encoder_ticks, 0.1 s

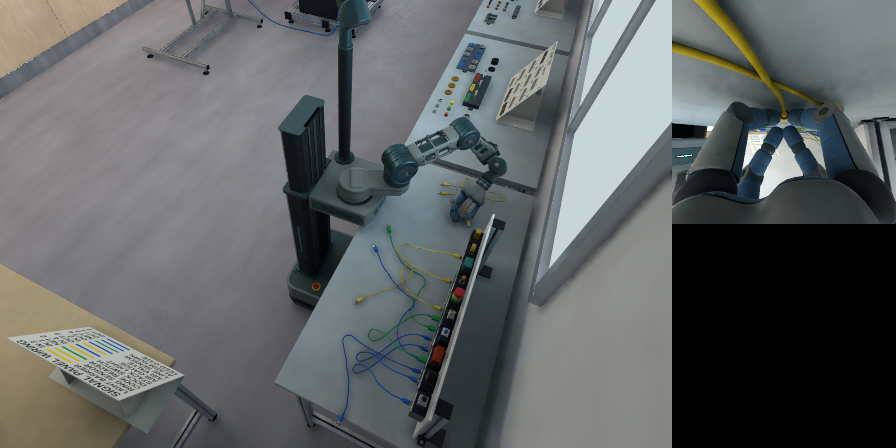R joints -23 -20 66 78 73 74 50, 477 120 29, -35 -69 -63, 43 -72 55, 11, tips 0 -19 157, 19 0 157, 0 11 154, -14 0 155. Torso joints 577. Base. Camera 452 -1027 1385, -25 54 -81, 91 41 -1
1784,1823,2801,2933,2879,2888,2613,11,0,-19,157,19,0,157,0,11,154,-14,0,155,577,0,0,2048

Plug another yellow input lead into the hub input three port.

1807,1795,2760,2982,2843,2886,2651,9,0,-15,155,15,0,155,0,13,155,-16,0,156,577,0,0,2048
